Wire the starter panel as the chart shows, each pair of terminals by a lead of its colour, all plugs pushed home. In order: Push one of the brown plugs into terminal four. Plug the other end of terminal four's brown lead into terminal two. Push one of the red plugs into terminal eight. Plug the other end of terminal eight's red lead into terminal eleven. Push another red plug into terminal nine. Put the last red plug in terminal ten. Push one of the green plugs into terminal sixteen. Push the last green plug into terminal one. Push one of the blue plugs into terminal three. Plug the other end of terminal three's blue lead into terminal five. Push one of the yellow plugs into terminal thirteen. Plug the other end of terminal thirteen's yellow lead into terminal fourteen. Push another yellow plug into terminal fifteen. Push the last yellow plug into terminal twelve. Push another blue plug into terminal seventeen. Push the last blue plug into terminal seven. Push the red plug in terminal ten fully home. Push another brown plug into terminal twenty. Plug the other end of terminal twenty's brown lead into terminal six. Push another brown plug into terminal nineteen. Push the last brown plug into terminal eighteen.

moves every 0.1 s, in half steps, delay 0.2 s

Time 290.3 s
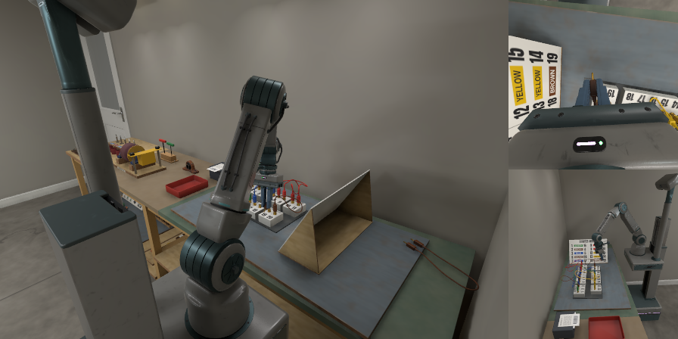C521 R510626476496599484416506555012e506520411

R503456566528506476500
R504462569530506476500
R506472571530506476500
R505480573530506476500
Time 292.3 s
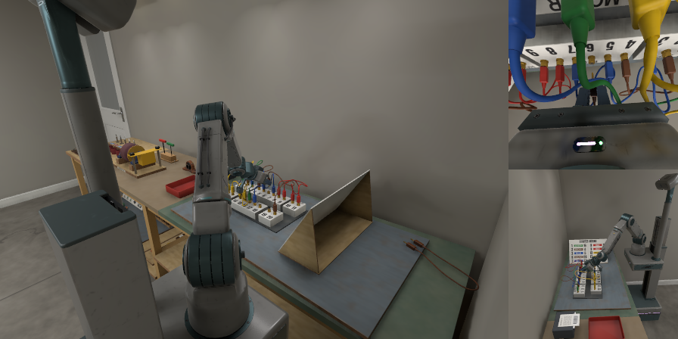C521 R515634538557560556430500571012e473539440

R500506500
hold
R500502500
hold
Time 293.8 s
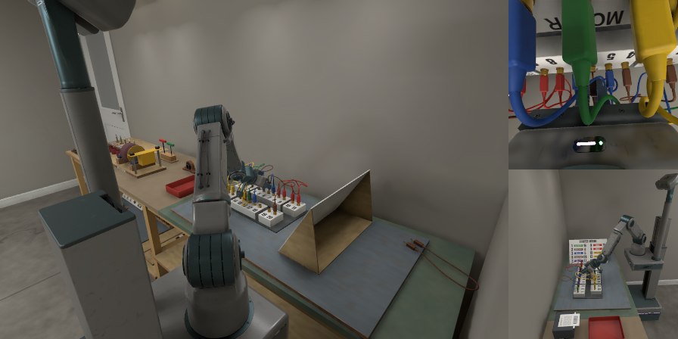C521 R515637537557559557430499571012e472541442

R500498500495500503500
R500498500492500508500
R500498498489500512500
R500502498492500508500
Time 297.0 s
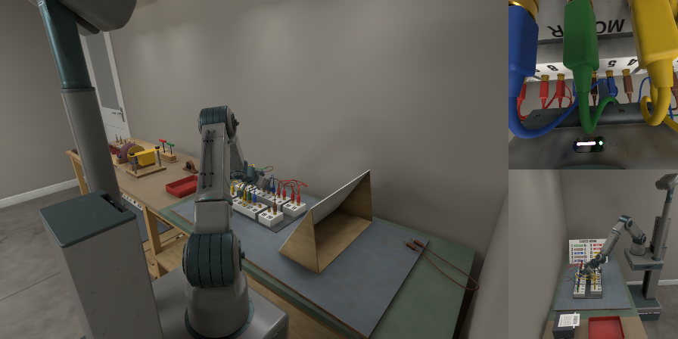C521 R515641537554566553430500571017e475542442

hold
R488470483500502502500
R484440465497506503500
R502418455494516509500
R530418452488526516500
R547418452487530520500
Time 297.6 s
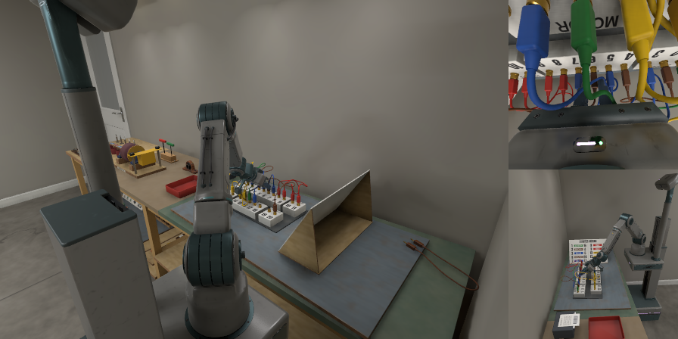C521 R513632533554568550432500573017e477533435

R547418452489530520500
R546418453489532520500
R546418453491532520503
R546418453492532523500
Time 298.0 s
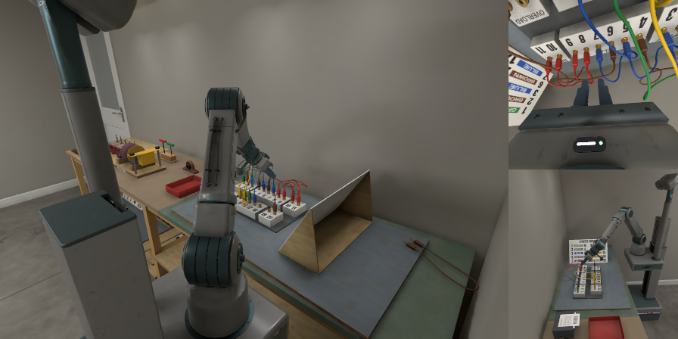C521 R522615523553578533449498586017e487525425

R544416455492532523500
R544418455495532521500
R544422455497530522504
R546428453499530522500
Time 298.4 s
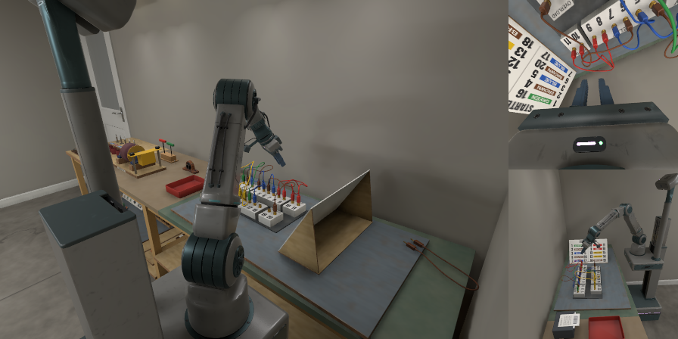C521 R532597513545588516471497596020e493521418

R550436452499530522500
R551448449501532523500
R554458445503530523503
R557470442502530525500
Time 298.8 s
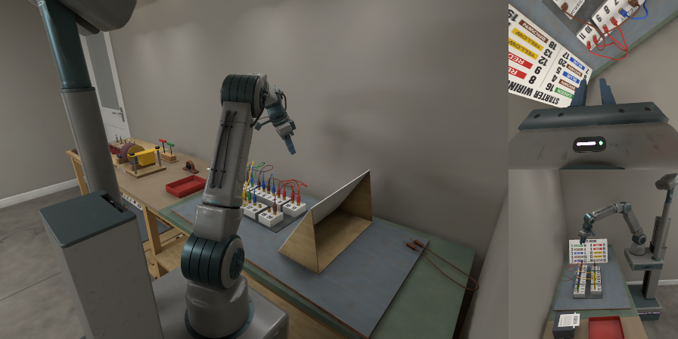C521 R542582503532594507494495600024e499519414

R560484438504530526500
R562498437507528524500e541496467
R565506433508528525500
R568516430510528525500
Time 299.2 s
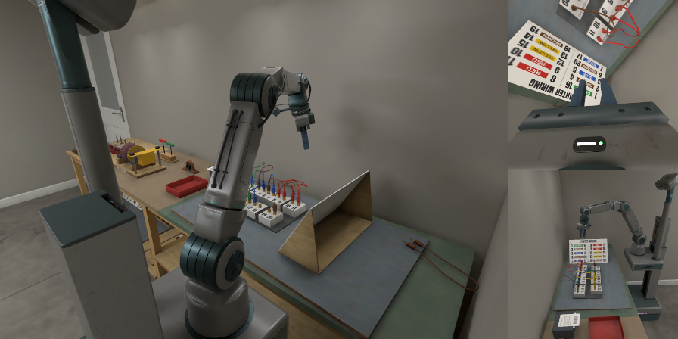C521 R554577491516599505517493598027e506518408

R570522430511528523500
R570524430511526523500
R570524430513526524500
R572526433515528522500
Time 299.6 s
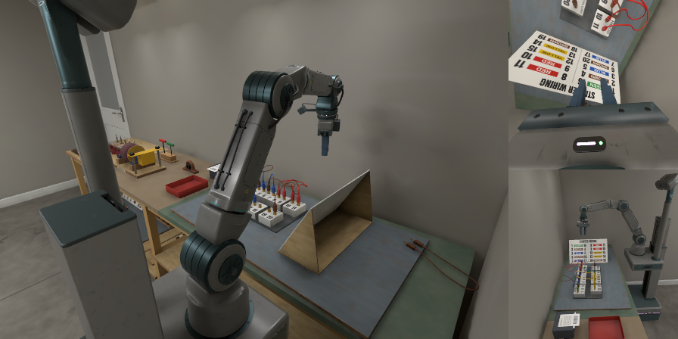C521 R569580476499599511538490592027e514518401

R569526434516530520500
R568532440514530518500
R569538445514530518500
R569546451512530517500
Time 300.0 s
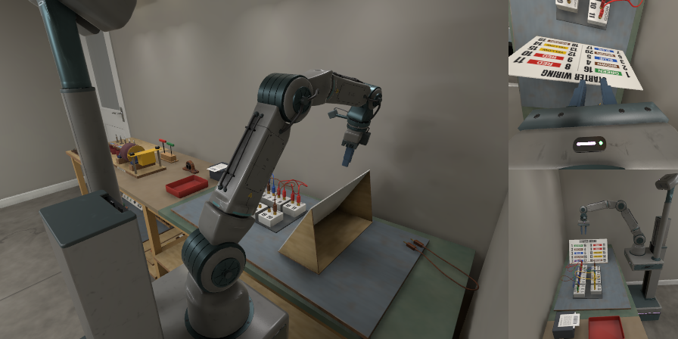C521 R584586462487596523558489581027e523520394

R568554457513532515500
R564564466511534513500
R561570469511534513500
R561578476510534511500
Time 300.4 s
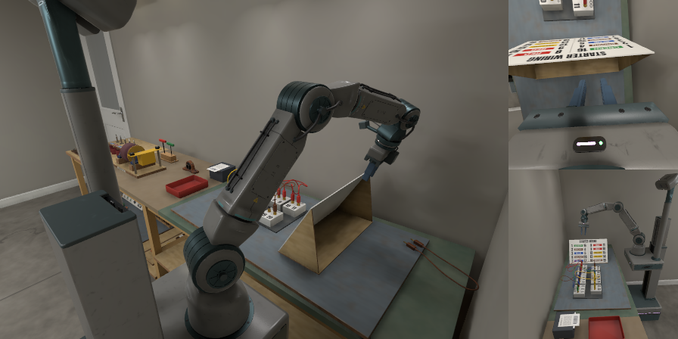C521 R598596452482592536576490564027e533526390

R560584480508536510500
R560588483508536510500
R559588485510536509500
R560590483510536509500
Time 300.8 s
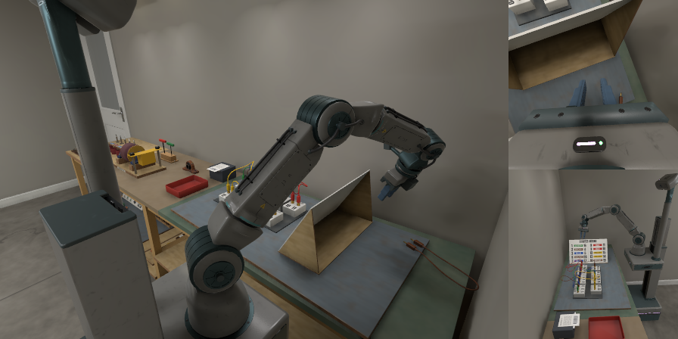C521 R611613447485588546590494542027e544535389

R560588483511536507500
R557584485511534505500e544552480
R552574488509530504500e540550481
R540558489507524504500
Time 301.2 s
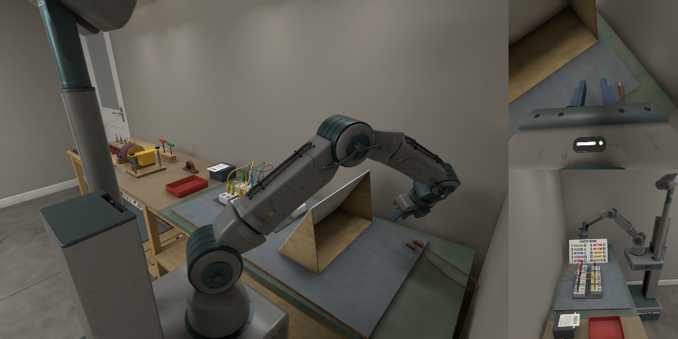C521 R624632444493583556599498517027e554546386

R528542494506516501500
R517526496504510501500
R513516497502508500500
R507510498
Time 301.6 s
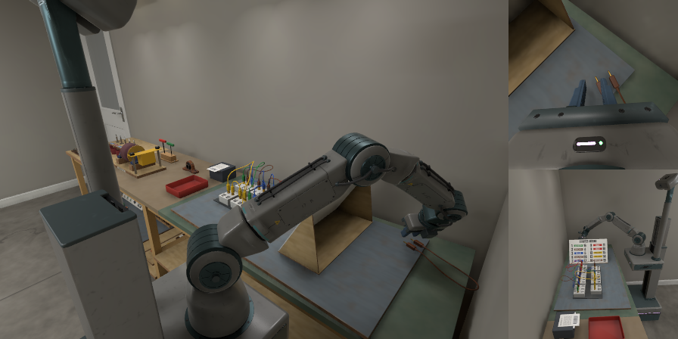C521 R632644442499580561600500501027e559553384

R504506499
R502504499500502500500
hold
R500500500
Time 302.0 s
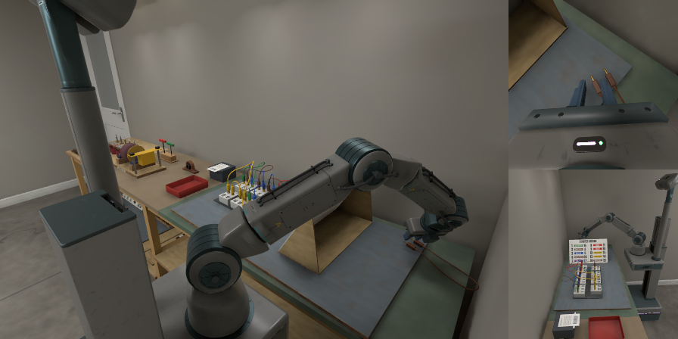C521 R634646442501579561600500498027e560555383

hold
hold
hold
R505520497506500499500
R507540498510500500500
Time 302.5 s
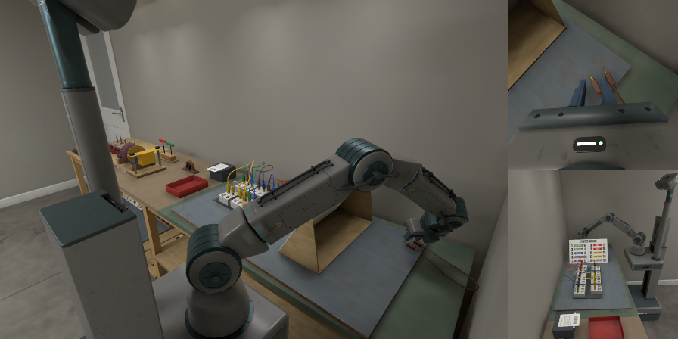C521 R634646441501579561600500498027e560555383

R507542504
R503528513502500499500
R499518512
R499516504
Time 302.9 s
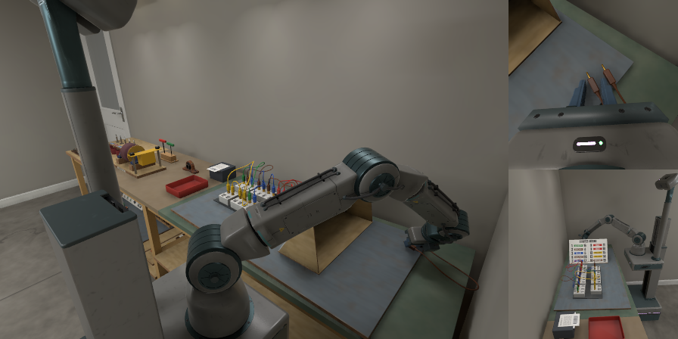C521 R635653442501576565600500498027e563561382

hold
hold
R500508500500500500473
hold
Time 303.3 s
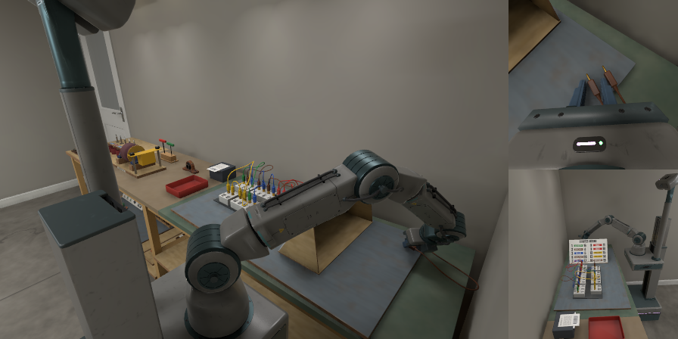C521 R635654443502576565600500498027e564561382

hold
hold
hold
hold
R500476502
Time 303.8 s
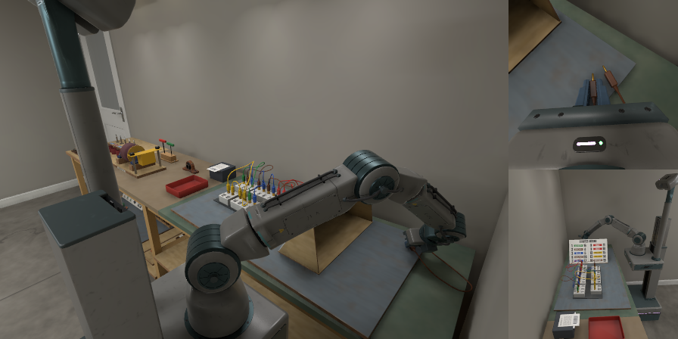C521 R635654443501576565600500498012e564561382

R496440501494500499500
R485408505489496495500
R474400506483494492500
R469400509480492489500
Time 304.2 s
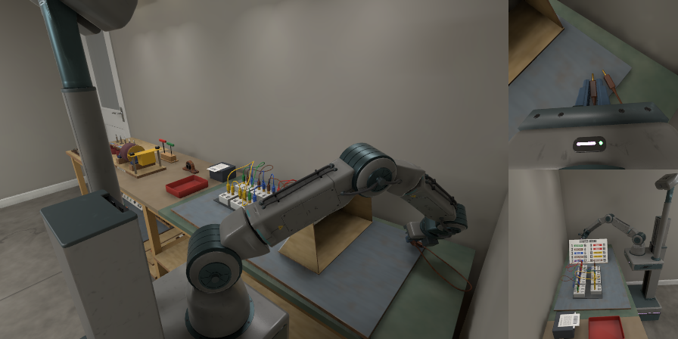C521 R633643443502578562600498499012e559553383

R467398509479492487500
R465396508479490485500
R465396508479490485500
R465398508479490485500
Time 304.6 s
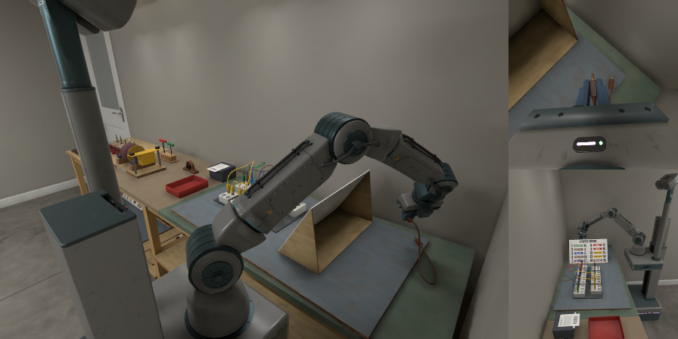C521 R627622445507586550599489506012e546536389

R467398511481488485500
R467396511481488483500
R469396509482488481500
R467396511482486479500
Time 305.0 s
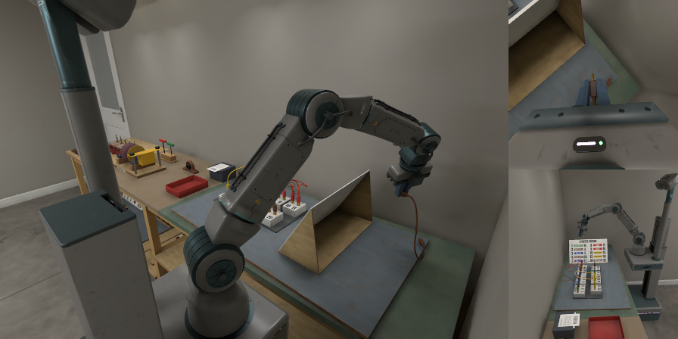C521 R619600447514591539596478516012e531525392

R469396509482486479500
R469394511484486480500
R469394511484486480500
R466396512485484478500
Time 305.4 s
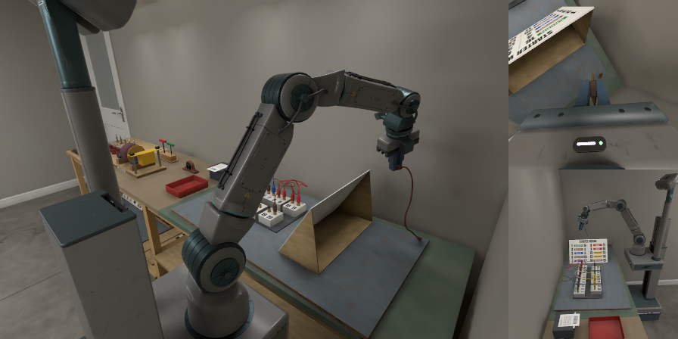C521 R612577449525592529590467529012e519517393

R467396511485484478500
R461396509487482478500
R455400506488482481500
R446404503490482481500
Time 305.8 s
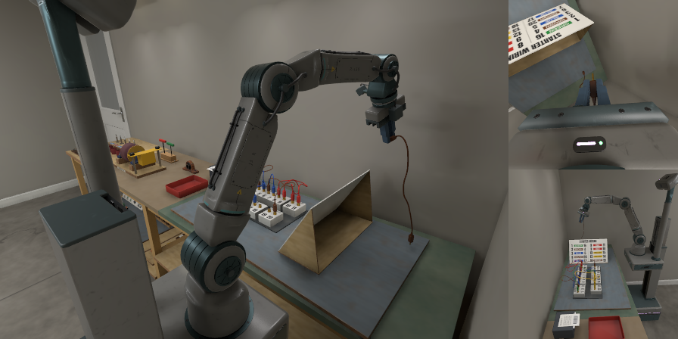C521 R605555451537590523579457543012e509513391

R438410500492480484500
R431414496491480486500
R427416495493480488500
R425418494493480488500
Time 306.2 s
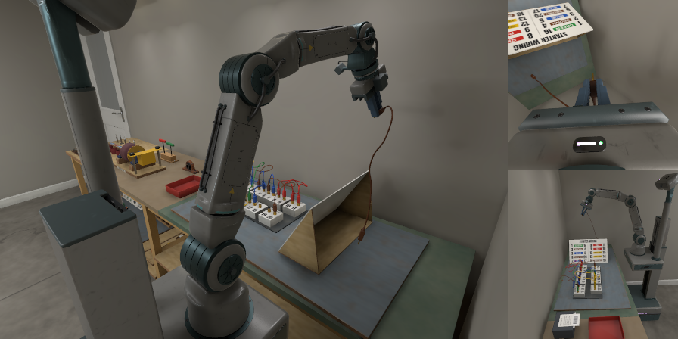C521 R592536451545586523566451557012e498508386

R425418494493478488500
R421422493493478488500
R417428493495478488500
R409442493495478488500
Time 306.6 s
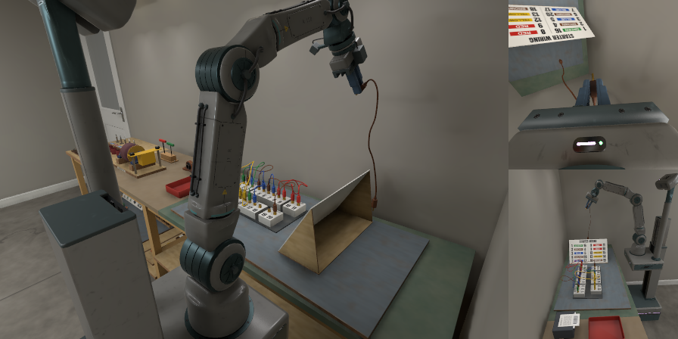C521 R576518450549583526551448568012e489505378

R401458491495478488500
R393476491494478492500
R389488490493478494500
R391496490493480494500
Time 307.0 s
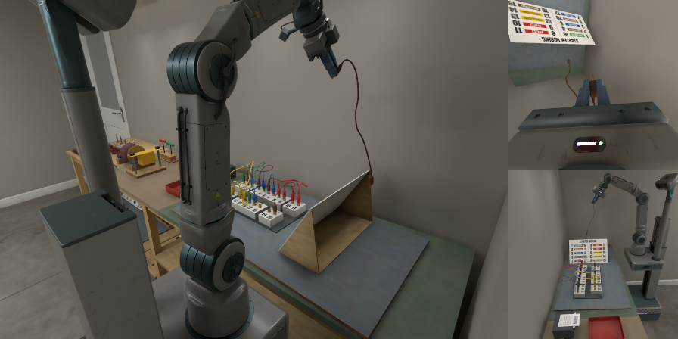C521 R555509448551580531535448578012e478504367

R389500490493480494500
R389500490493480494500
R389502490494478492500
R391510490494478492500
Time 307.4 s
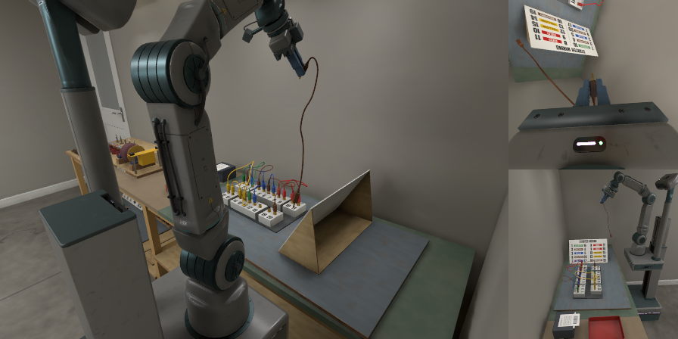C521 R531508446550579535520450584012e470505355

R394524489493478494500
R404546487493478494500
R419568487493478494500
R433586486491478496500
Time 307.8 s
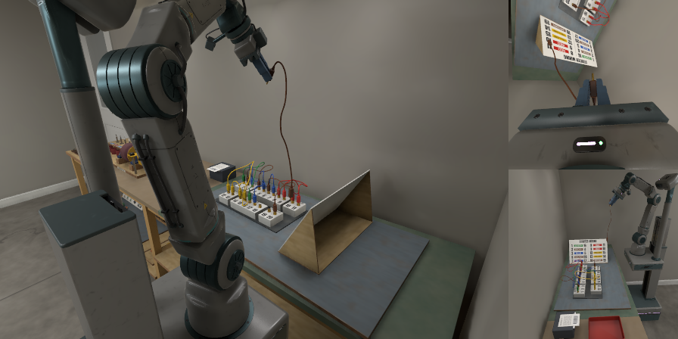C521 R509513443549578539503454589012e463508343

R444596486491480496500
R449598488491482494500
R452598486493482494500
R452598486493482494500e519516457
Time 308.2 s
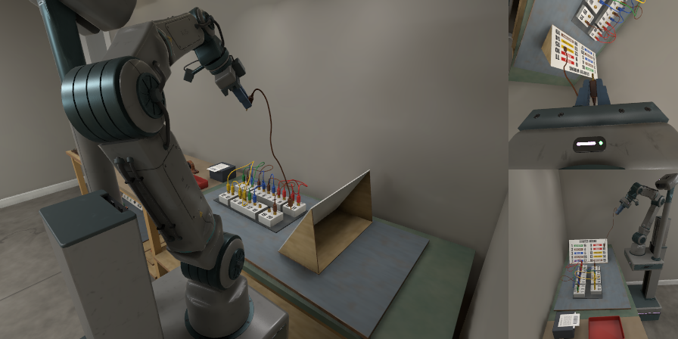C521 R496533440547578541488459591012e459512332

R453600489491482494500e537510466
R460602495491482494500e527506480
R467606500491482494500e508502492
R479606509492482492500e502496507
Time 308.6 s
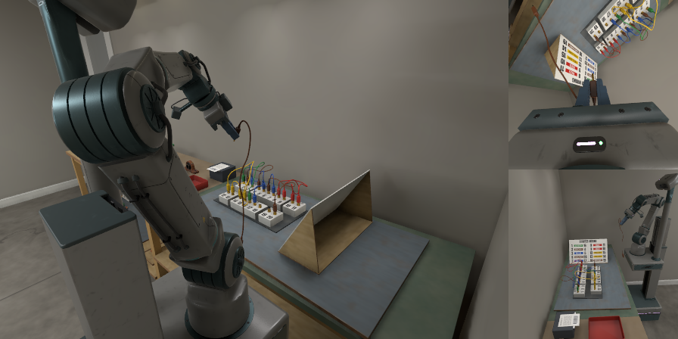C521 R486554438545578543474465590012e463515325

R491608519492482490500e502488525
R500608527492482490500e502480544
R508604535492484490500
R517590549492484490500
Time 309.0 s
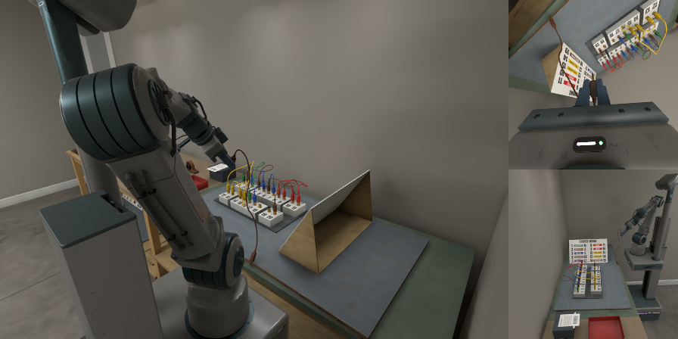C521 R483578442545578544460473588012e463513330

R527574568493482488500e515466610
R535546586493484486500e530470622
R540522598495484485500
R543504605495486485500
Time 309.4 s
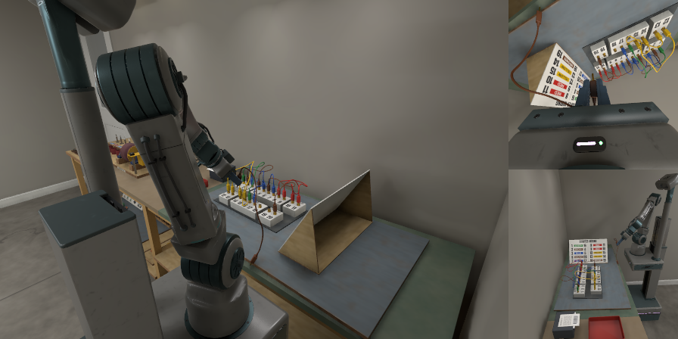C521 R488594455547576545448482584012e466506352

R545502603497486485500
R550516598497488485500
R549530586499488485500
R533522553500492490500
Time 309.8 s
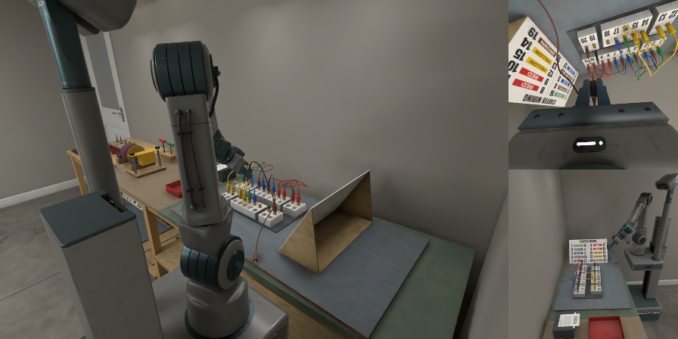C521 R497596477550573547439491578012e477505376

R514506520
hold
hold
hold
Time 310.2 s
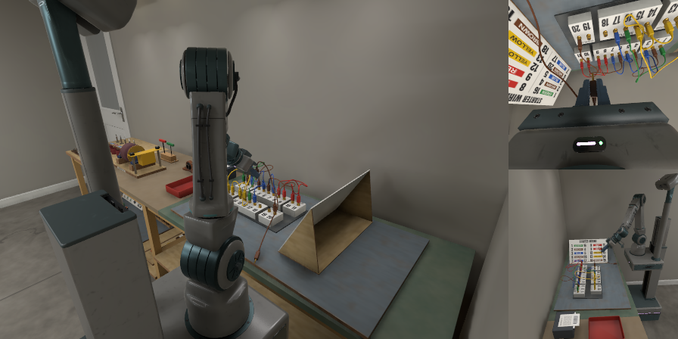C521 R501600483551570549435494576012e481506384

hold
R502498499
hold
hold
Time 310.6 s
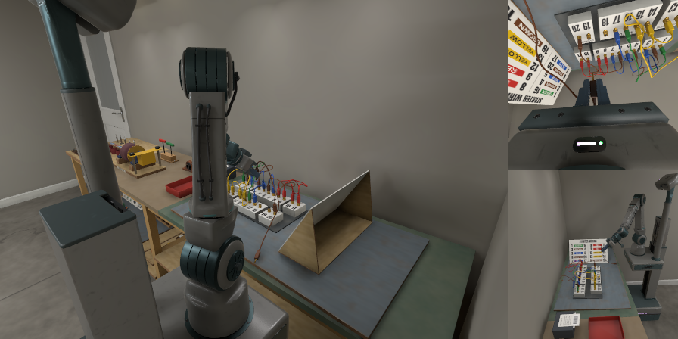C521 R502599484551570549435494576012e481506384

R500498500
hold
hold
R522534520501496496500
R542570539500492490500
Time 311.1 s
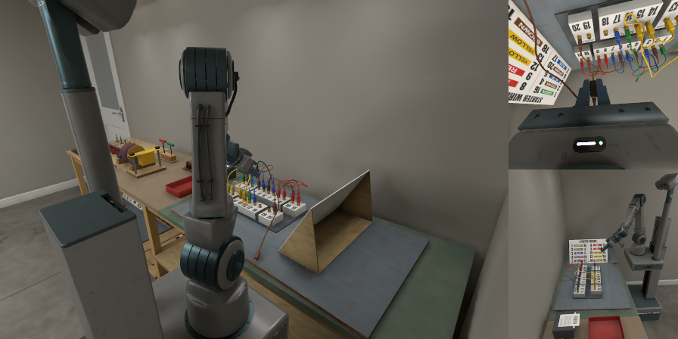C521 R502599484551570549436494576012e481506384

R550594547499492487500
R544592541500492490500
R530590528502494492500
R519586517501496496500
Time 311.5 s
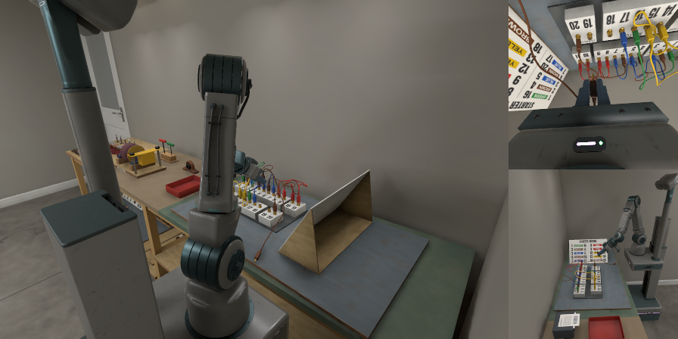C521 R510614491554567551432498573012e491512403

R506570508
R502548500
R500530498
R500520500
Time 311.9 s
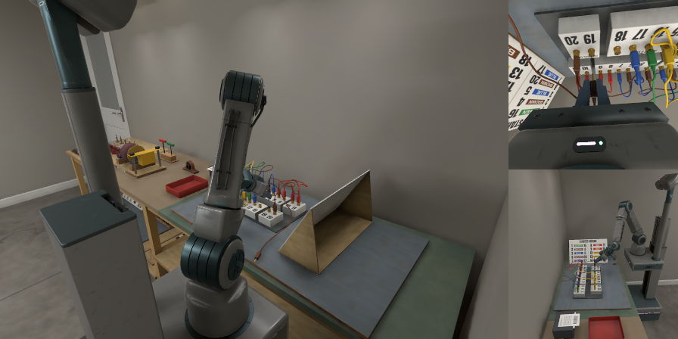C521 R514631494554566553430500572012e497520416

R500514500
R500510500
hold
R500502500
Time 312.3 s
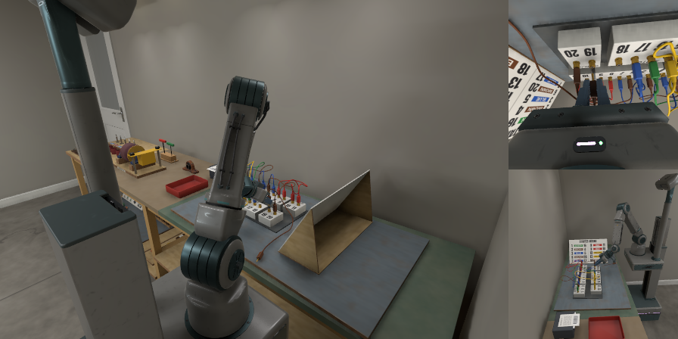C521 R514635494554566553430500572012e498522418

hold
hold
hold
hold
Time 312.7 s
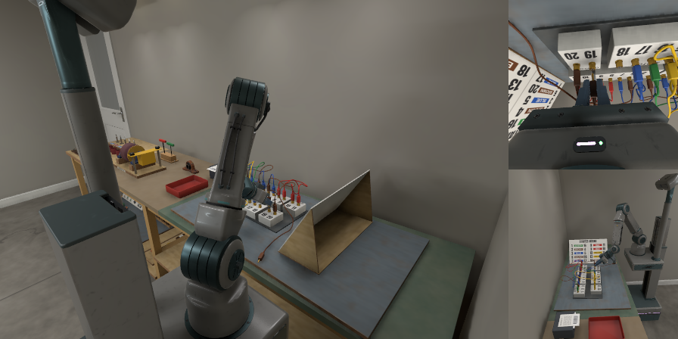C521 R514635494554566553430500572012e498522419

hold
R500500500
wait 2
R500504502
R500508502
R500510502
R500512500
R500512500
